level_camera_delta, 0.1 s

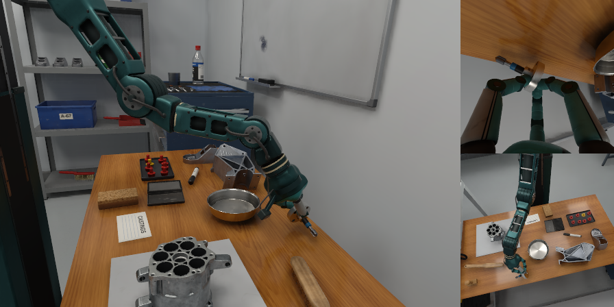R 178 356 672, 40 77 50, -40 -34 85, 5, tips 0 -20 153, 6 3 148, -5 3 151. Base. Camera 427, 1 31 95, 100 -3 0

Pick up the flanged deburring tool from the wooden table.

R493461494504505500514t500529483i478487482m528483475 B500500500
